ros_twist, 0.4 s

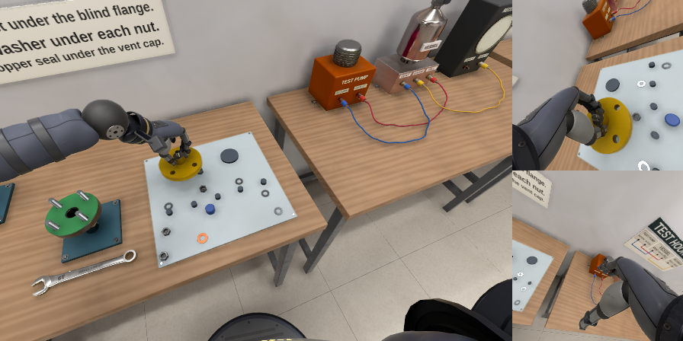R 480 -292 509, 0 0 -100, 100 0 0, 96, tips 15 -12 123, 21 106 124, 4 106 125, -13 107 122, -28 104 102. L 575 121 119, 0 0 -100, -75 66 0, 20, tips 15 -27 124, 24 -63 125, 6 -62 125, -10 -43 56, -22 -42 51. Camera 126 -12 603, 60 -10 -79, -17 -99 0

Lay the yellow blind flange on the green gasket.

right_twist: {linear: {x: 0.000, y: 0.000, z: 0.000}, angular: {x: 0.00, y: 0.00, z: 0.00}}
right_gripper: {position: 0.096}
right_thumb: {thumb_x: 0.000, thumb_y: 0.000, thumb_z: 0.000}
right_index: {index_x: 0.000, index_y: 0.000, index_z: 0.000}
right_middle: {middle_x: 0.000, middle_y: 0.000, middle_z: 0.000}
right_ring: {ring_x: 0.000, ring_y: 0.000, ring_z: 0.000}
right_little: {little_x: 0.000, little_y: 0.000, little_z: 0.000}
left_twist: {linear: {x: -0.074, y: 0.176, z: 0.067}, angular: {x: 0.00, y: -0.01, z: -0.11}}
left_gripper: {position: 0.005}
left_thumb: {thumb_x: 0.000, thumb_y: 0.000, thumb_z: 0.000}
left_index: {index_x: 0.000, index_y: 0.000, index_z: 0.000}
left_middle: {middle_x: 0.000, middle_y: 0.000, middle_z: 0.000}
left_ring: {ring_x: 0.000, ring_y: 0.000, ring_z: 0.000}
left_little: {little_x: 0.000, little_y: 0.000, little_z: 0.000}
